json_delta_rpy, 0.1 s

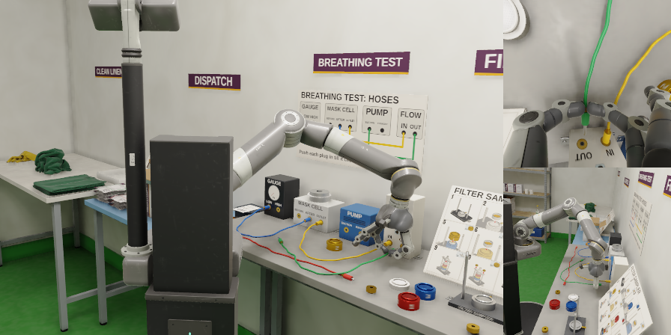R 260 -580 40, 15 10 -98, 66 74 17, 2, tips 0 -16 158, 30 105 171, 0 9 161, -30 105 171. Base. Camera -1254 -210 616, 98 5 -19, 6 -100 1

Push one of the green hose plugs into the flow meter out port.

{"arm": {"grip": 0.00}}
